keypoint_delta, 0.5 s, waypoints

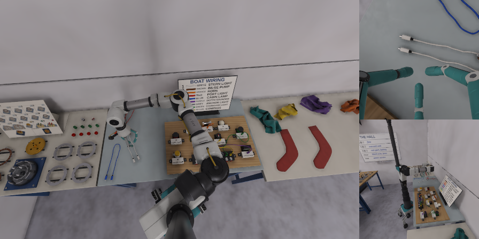R -331 967 321, 4 98 -17, -23 17 96, 24, tips 0 -18 200, 16 9 199, -16 9 199. Base. Camera 1099, 0 89 46, 100 0 0

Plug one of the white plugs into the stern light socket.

R475620493572436427552478410t500500500i500500500m500500500 B500500500
